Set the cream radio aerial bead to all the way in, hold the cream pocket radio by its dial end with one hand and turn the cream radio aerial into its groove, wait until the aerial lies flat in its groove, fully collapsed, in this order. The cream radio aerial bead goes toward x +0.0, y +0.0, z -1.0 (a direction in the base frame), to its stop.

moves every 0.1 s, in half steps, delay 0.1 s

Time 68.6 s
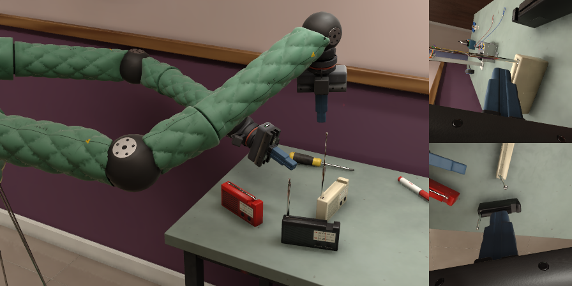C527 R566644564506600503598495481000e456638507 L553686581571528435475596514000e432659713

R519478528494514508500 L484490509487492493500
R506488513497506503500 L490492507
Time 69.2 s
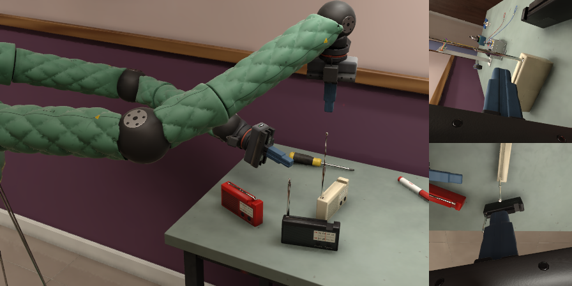C527 R570641569500600500596500473000e461628519 L551685583575521437478597507000e427677714

R495496504
L496496501
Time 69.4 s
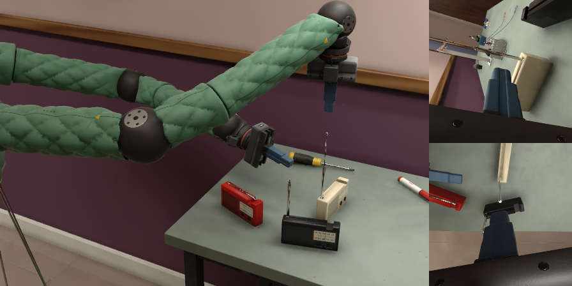C527 R570641569500600500596500473000e461628519 L551685583575521437478597507000e427677714

L494496500
R496498501 L492494500
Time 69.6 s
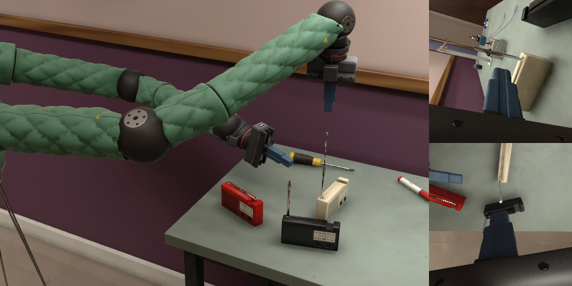C527 R570641569500600500596500473000e461629519 L551685583575521437478597507000e427677714

hold
hold
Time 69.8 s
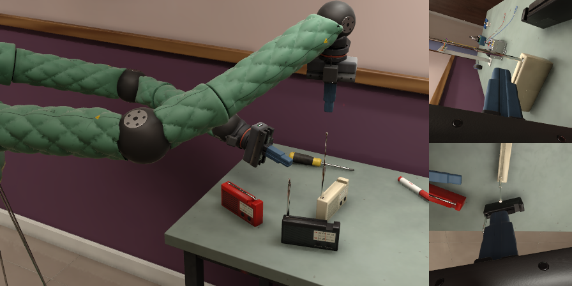C527 R570641569500600500596500473000e460629519 L550685583575521437478597507000e427677714

R497502503
R497532503 L496496501
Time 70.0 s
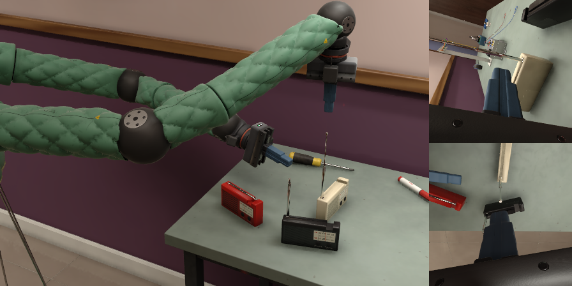C527 R570641569500600500596500473000e460629519 L550685583575521437478597507000e427677714

R497562503500502500500
R496562501
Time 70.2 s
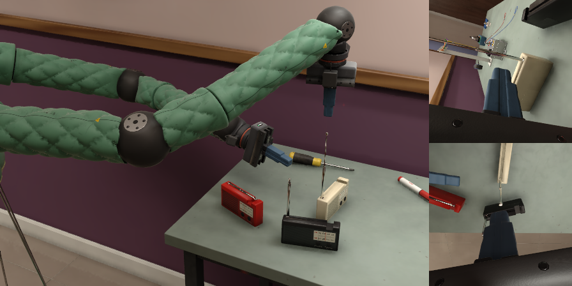C527 R570646569500600500596500473000e460630518 L550684583575521437478597507000e427677715

R496546501
R496540501e504522511
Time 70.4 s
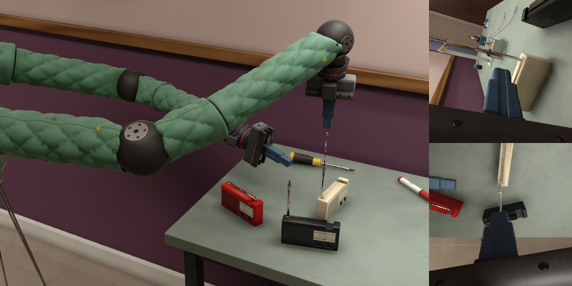C527 R570654569500600500596500472000e460636516 L550685583575521437478597507000e427677715

R494546502e505520511
R496548501
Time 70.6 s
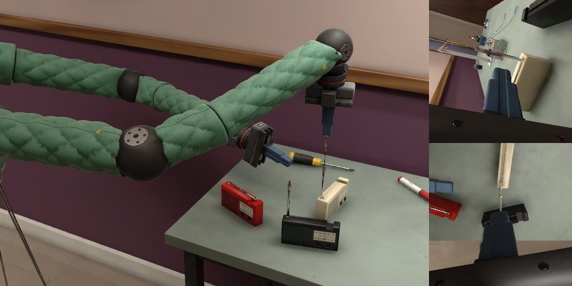C527 R570659569500600500596500472000e459638515 L550684583575521437478597507000e427677715

R497550503
R496552501
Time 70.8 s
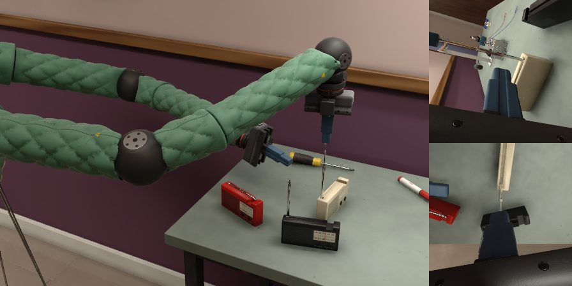C527 R570663569500600500596500472000e459639514 L550684583575521437478597507000e427677715

R498548501
R496538501
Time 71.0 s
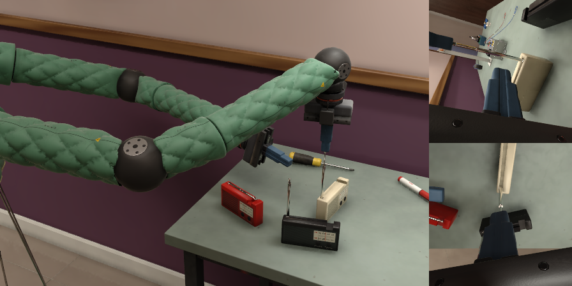C527 R570671569500600500596500472000e459644513 L550685583575521437478597507000e427677714

R496526501
R496516501
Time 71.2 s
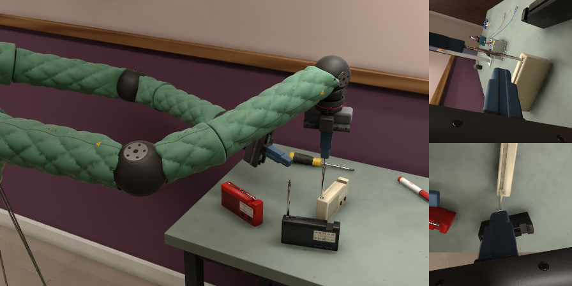C527 R570673569500600500596500472000e458645513 L550685583575521437478597507000e427677715

R496512501
hold
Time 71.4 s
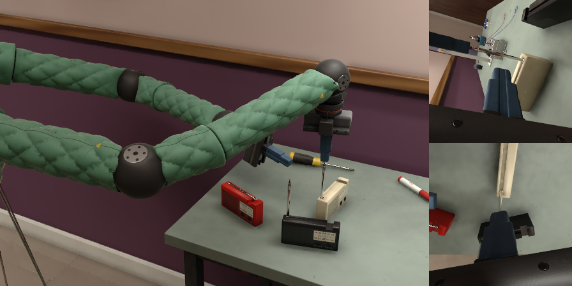C527 R570675569500600500596500472000e458646513 L550684583575521437478597507000e427677715

hold
hold
R499488503
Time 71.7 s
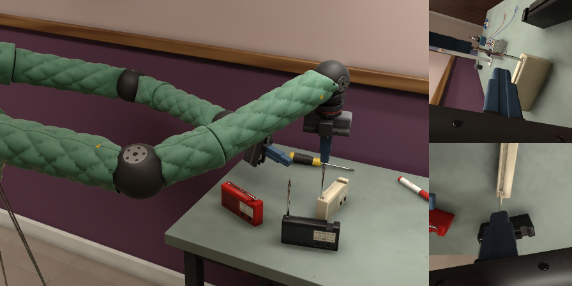C527 R570676569500600500596500472000e458646513 L550684583575521437478597507000e427677714

R502476508500502500522
R514472525498508501500
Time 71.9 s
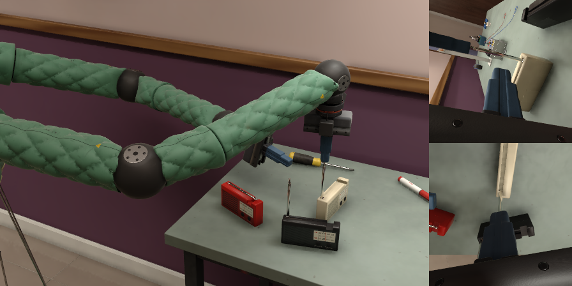C527 R570674570500600500596500472000e459646514 L550685583575521437478597507000e427677714

R526482544494516502540
R540500563492522502539
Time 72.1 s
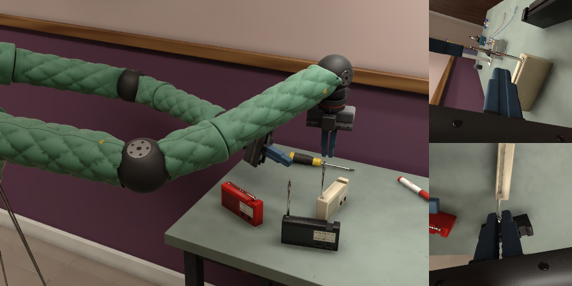C527 R572672572499600499595500468016e460645516 L550684583575521437478597507000e427677715

R548518569492526502533
R548542569493528504500 L498498501
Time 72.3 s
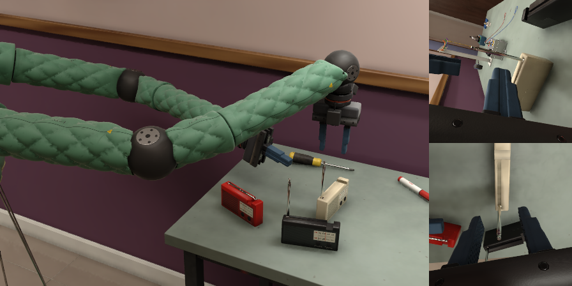C527 R578673579498600496592501460054e463643526 L550684583575521437478597507000e427677715

R543560564490528503500
R530572549492522500500 L496496499
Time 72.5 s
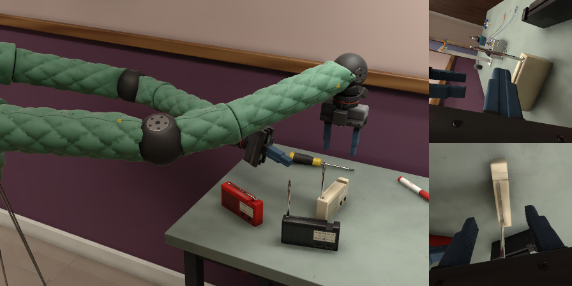C527 R585681588495600493585501448060e468642548 L551685583575521437478597507000e427677714

R515574535496516499500
R505566517497508499500
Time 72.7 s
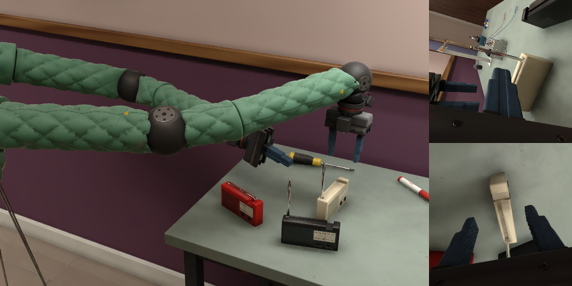C527 R588689591494599492582501443060e469644556 L550684583575521437478597507000e427677714

R497552511 L496496499
R493532504
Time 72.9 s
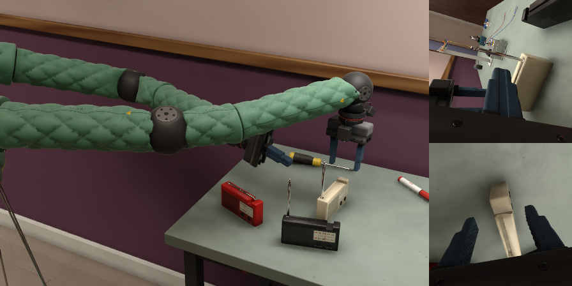C527 R588694592493599492581500442060e469645559 L550684583575521437478597507000e427677714

R490516503500500500500
hold
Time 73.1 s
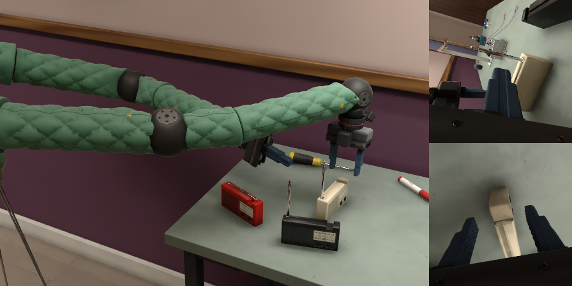C527 R589698593494599491581500442060e469647560 L550684583575521437478597507000e427677714

R489498504
L496498501
